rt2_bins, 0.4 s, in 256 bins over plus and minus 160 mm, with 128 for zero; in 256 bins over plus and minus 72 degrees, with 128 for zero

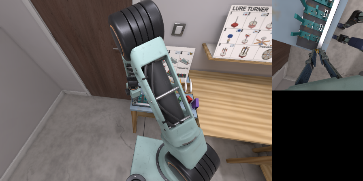R 377 243 53, -1 1 -100, -79 -61 0, 13. Base. Camera -8 148 741, 57 11 -81, 19 -98 0

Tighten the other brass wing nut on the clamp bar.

0 128 128 128 128 128 80 185 128 128 128
